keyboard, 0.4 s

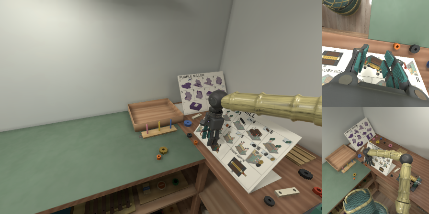R 258 499 572, -2 100 -1, -20 0 98, 45. Base. Camera 598, 0 47 88, 100 0 0

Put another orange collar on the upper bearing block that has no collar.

> a39 f29 w52 q9
